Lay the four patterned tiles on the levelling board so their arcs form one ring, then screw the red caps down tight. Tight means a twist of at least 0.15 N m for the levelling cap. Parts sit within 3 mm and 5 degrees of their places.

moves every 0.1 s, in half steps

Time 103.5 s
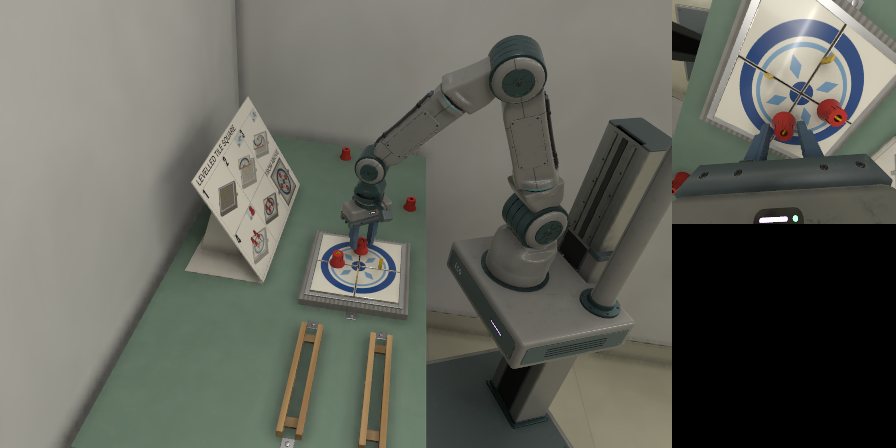C538 R528721501500600500417500445038e585596485

R500500500501390498500
R500500500501390498500
R500500500500390500500
R502500501500388500500
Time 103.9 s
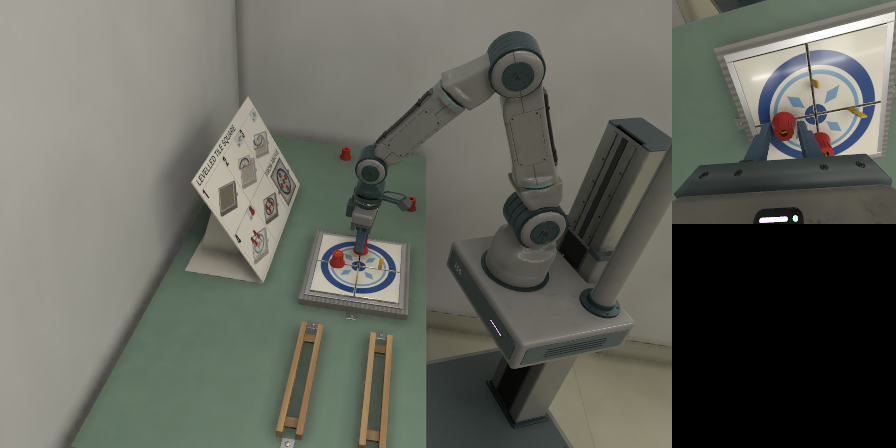C538 R528721500500600500484500401038e585596489

R502500501500388500500
R500500500500390500500
R500500500502390501500
R500500500502390501500
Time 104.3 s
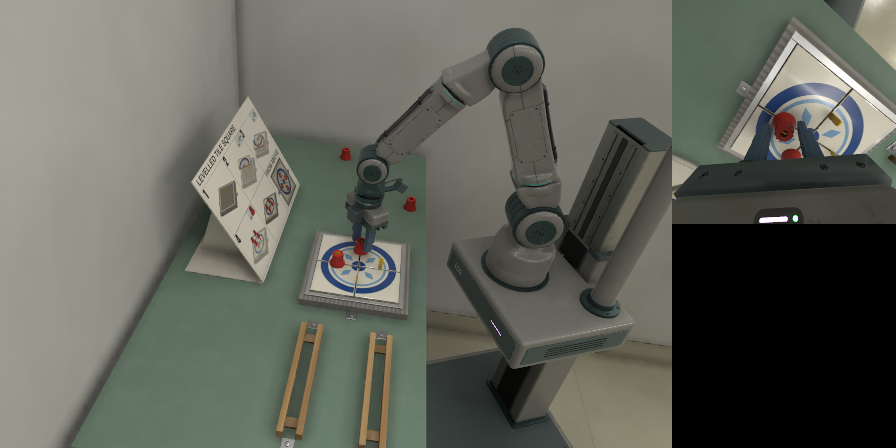C538 R528721501500600500562500421038e586596494

R500500500501390498500
R500500500501390498500
R500500500500388500500
R500500500500388500500
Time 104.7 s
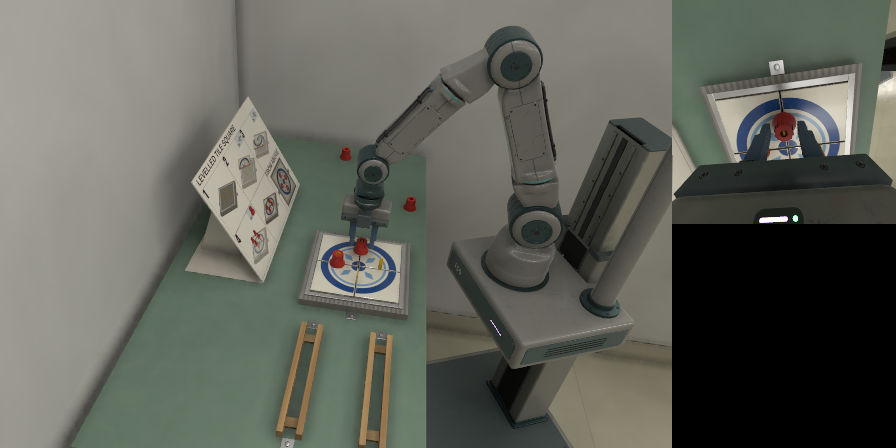C538 R528721500500600500600500492038e586596498

R500500500500390500500
R500500500500390500500
R500500500502390501500
R500500500502388501500
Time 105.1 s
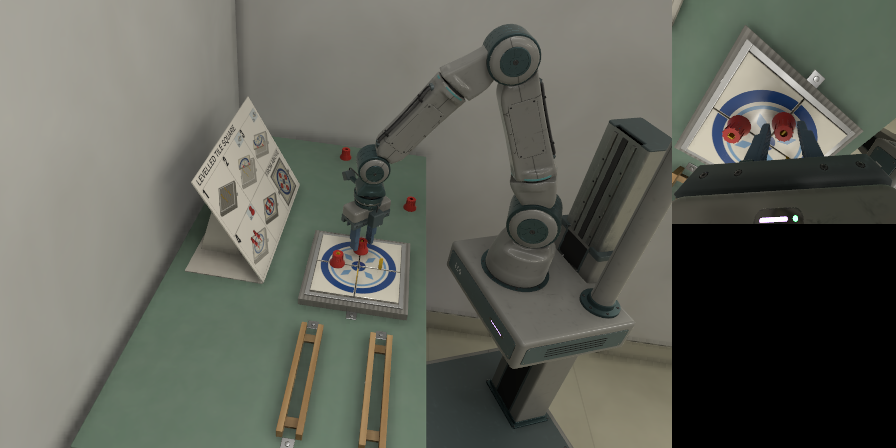C538 R528721500500600500574500567038e586596502

R500500500500388500500
R500500500500396500500
R500500500500428500500
R501500498500468500482
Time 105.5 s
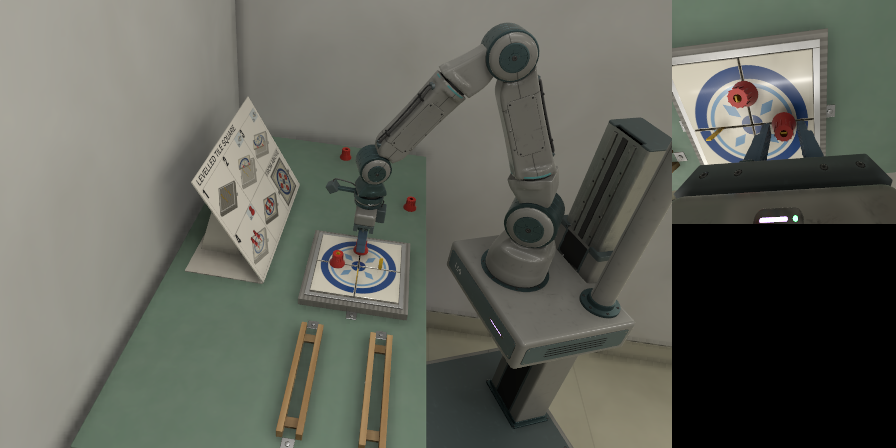C538 R528721500500600500512500599038e587596506

R500500500500530500500
R500500500500584500500
R500500500500610500500
R500500500500612500500
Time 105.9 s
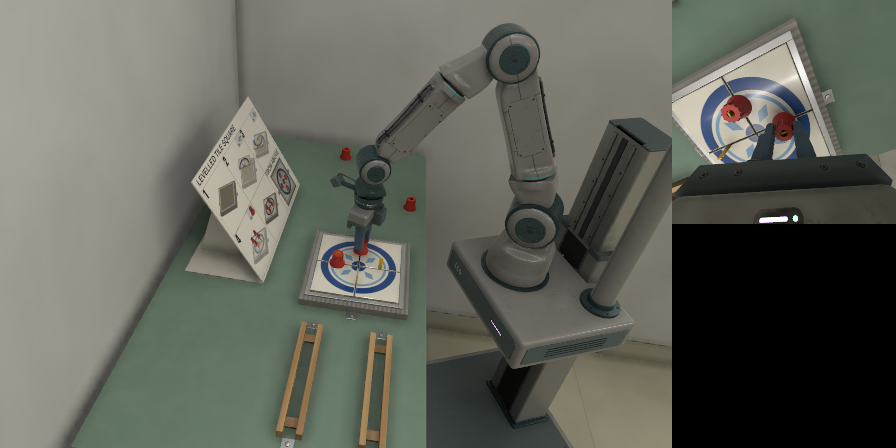C538 R528721500500600500555500583026e587596503

R500500500500612500492
R500500500497612501500
R500500500497612501500
R500500500499612502500
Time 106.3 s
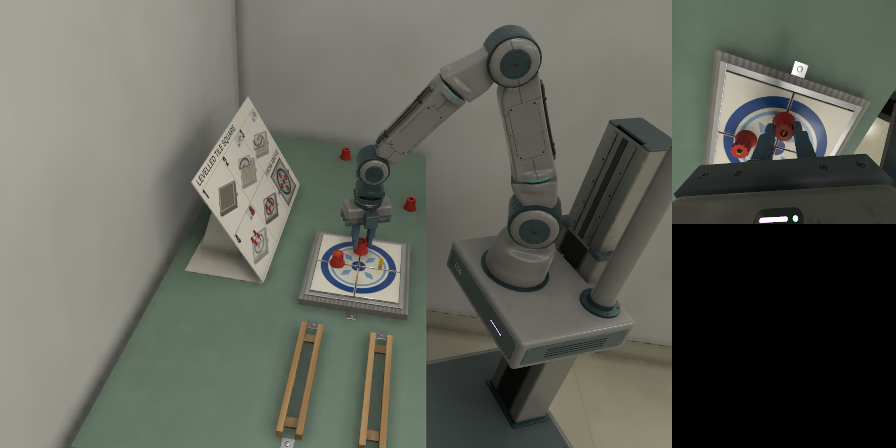C538 R528721500500600500599500515025e586596499

R500500500499614502500
R500500500499614502500
R500500500499612502500
R500500500499612502500
